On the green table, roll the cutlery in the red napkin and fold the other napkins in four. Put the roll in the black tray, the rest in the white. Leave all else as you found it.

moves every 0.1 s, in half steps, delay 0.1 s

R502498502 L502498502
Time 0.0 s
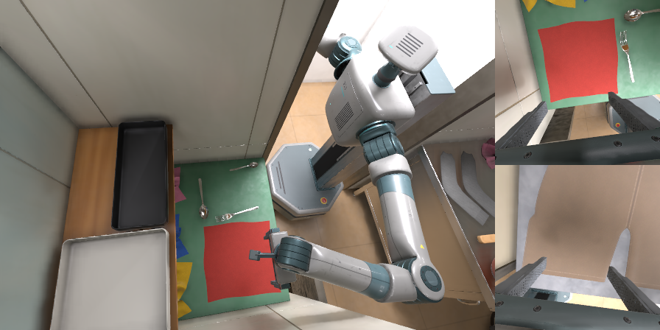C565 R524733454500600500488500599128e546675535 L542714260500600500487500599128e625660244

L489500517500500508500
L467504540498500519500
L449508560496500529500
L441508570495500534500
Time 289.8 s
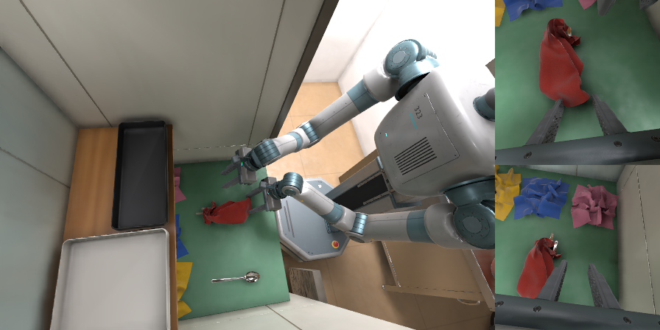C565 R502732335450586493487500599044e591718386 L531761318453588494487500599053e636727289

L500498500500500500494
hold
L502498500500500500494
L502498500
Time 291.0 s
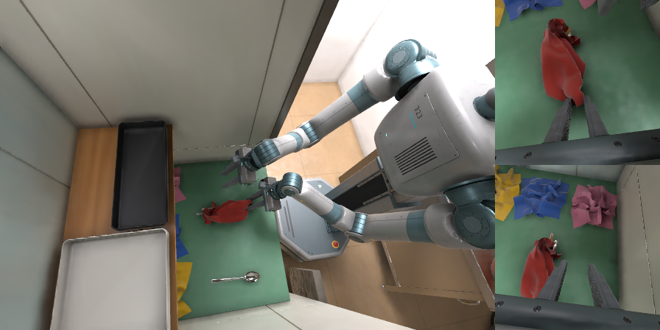C565 R502732335450586493487500599044e591718386 L531761318454588494487500599026e636727289

hold
hold
hold
L502498500500500500494
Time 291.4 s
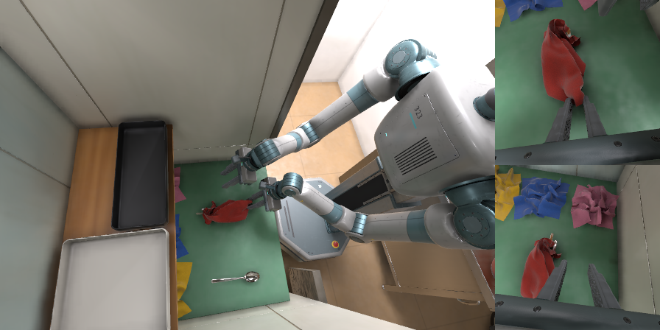C565 R502732335450586493487500599044e591718386 L531761318453588495487499599023e636727289

hold
L502498500500500500494
hold
L502498500500500500497
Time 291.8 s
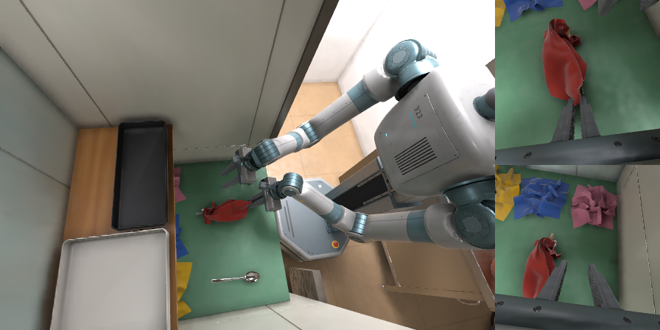C565 R502732335450586493487500599044e591718386 L531761318453588495487499599011e636727289

hold
L500498500500500500504
hold
hold
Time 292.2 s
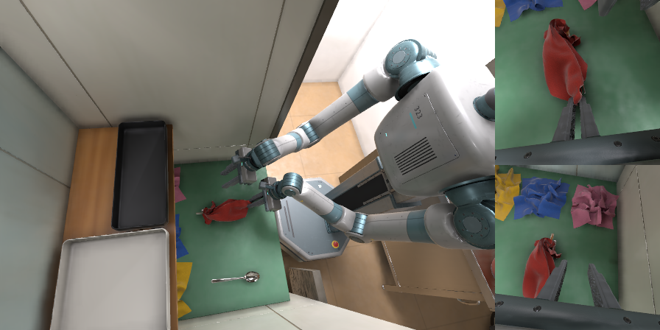C565 R502732335450586493487500599044e591718386 L531761318453588495487499599010e636727289

hold
L502498500500500500497
hold
L502498500500500500497
hold
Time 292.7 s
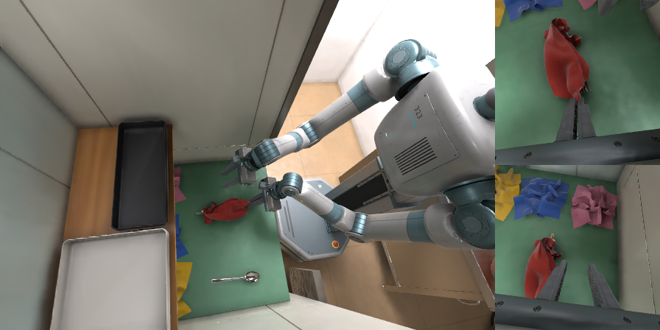C565 R502732335450586493487500599044e591718386 L531761318453588495487499599004e636727289

hold
hold
hold
L502500502500500500504
hold
hold
L502498500
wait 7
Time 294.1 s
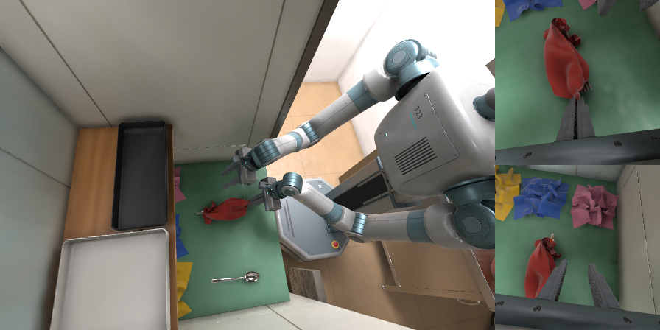C565 R502732335450586493487500599044e591718386 L531761318453588494487500599003e636727289

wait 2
L502498500
hold
L501488496498500502500
L502476491499500504500
L501466487499500504500
L501464487499500506500
L501462487499500506500
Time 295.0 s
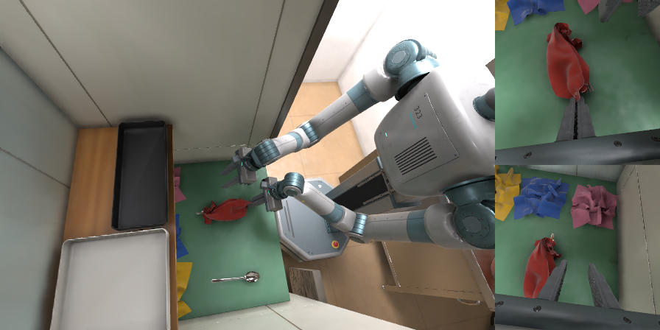C565 R502732335450586493487500599044e591718386 L531757317452587494487500599003e636727288

L501462487499500506500
L501464485499500504500
L501464484499500506500
L500466480499500506500
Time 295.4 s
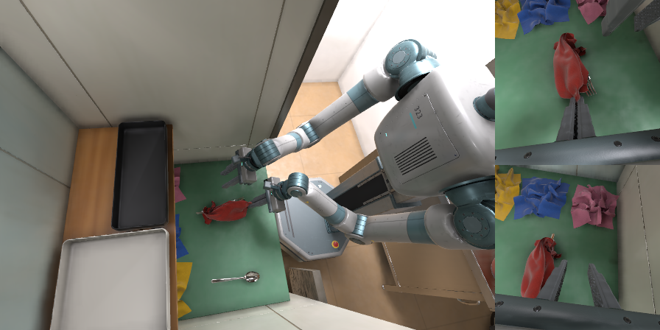C565 R502732335450586493487500599044e591718386 L531751314449586494488500599003e636727287

L497466476499500506500
L497468474499500506500
L496468470499500506500
L496468470499500506500e491500475
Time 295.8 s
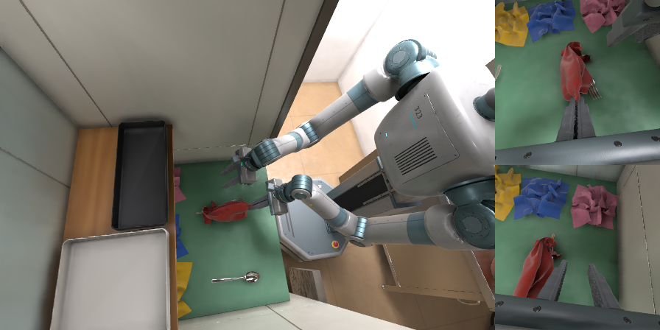C565 R502732335450586493487500599044e591718386 L530745311446584494488500599003e636728285

L496468470499500506500
L496468470499500506500
L495470468499500506500
L495470468499498506500
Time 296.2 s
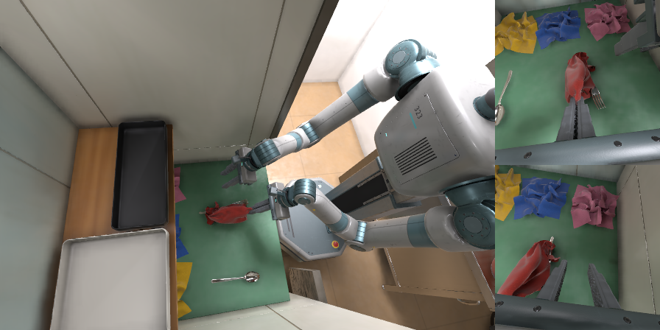C565 R502732335450586493487500599044e591718386 L529740305442581493488500599003e635728281

L496468470497498507500
L498468470497500507500
L496468470497500507500
L495470468499500506500
